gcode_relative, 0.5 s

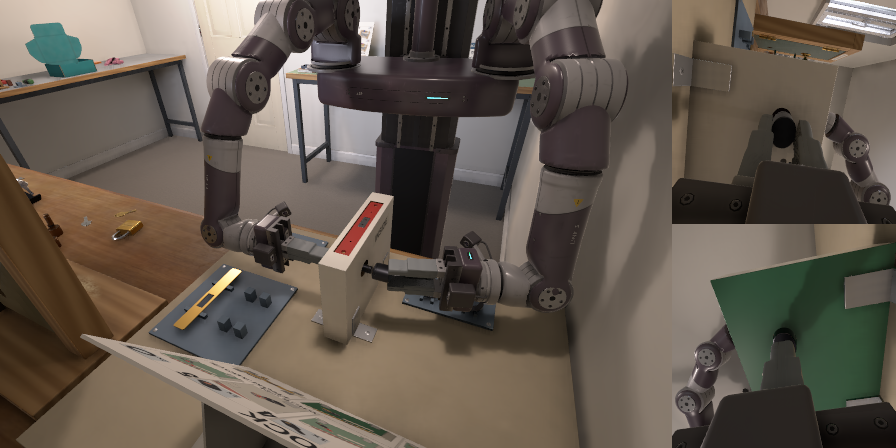R 475 -61 111, 7 100 1, 0 1 -100, 0. L 482 71 111, 23 -97 1, -2 0 100, 23. Base. Camera 892 138 491, -77 -31 -56, -36 93 -3

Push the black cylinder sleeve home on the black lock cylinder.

T1 G91 G1 X1.2 Y5.5 Z-0.6 A-0.3 B-0.3 C0.0 S0.0
T2 G91 G1 X-0.2 Y-8.6 Z-0.1 A0.0 B0.0 C0.0 S0.2
